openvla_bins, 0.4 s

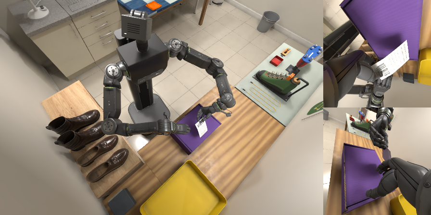R 124 131 924, 9 25 96, 100 -2 -9, 60, tips 13 3 105, 18 76 105, 3 76 105, -11 76 102, -23 77 91. L 237 86 892, -64 75 -18, 42 14 -90, 0, tips 13 -33 104, 17 -42 105, 3 -42 105, -10 -38 102, -23 -40 92. Base. Camera 1086, 2 -43 -90

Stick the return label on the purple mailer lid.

128 128 128 128 128 128 189 128 128 128 128 128 128 128 128 128 128 128 128 128 128 128 128 128 128 128 128 128 0 128 128 128 128 128 128 128 128 128 128 128 128 128 128 128 127 127 138
